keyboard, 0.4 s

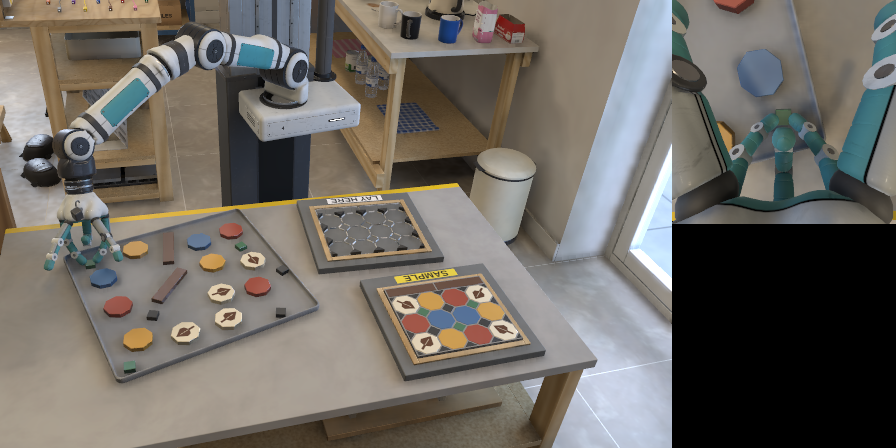R -498 939 1150, 11 92 -39, -76 33 56, 86, tips 0 -119 127, 111 -36 130, 9 11 149, 12 -17 93, -14 -5 148. Base. Camera 969, 4 58 82, 100 -6 0

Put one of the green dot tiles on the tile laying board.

> r7 x5 middle -5 -3 -3 little 1 2 0
